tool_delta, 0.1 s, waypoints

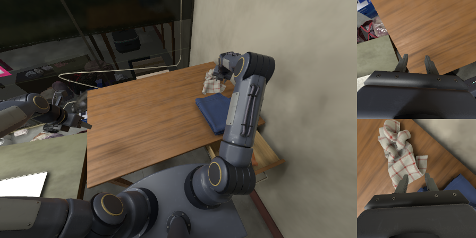R 290 614 706, 17 92 35, 90 0 -43, 44. L -436 524 297, 4 97 25, 99 0 -16, 45. Base. Head -17 57. Camera 1505, 0 84 54, 100 0 0

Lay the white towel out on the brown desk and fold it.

R520510541497500506500 L500500500500500500500 B500500500 E501500
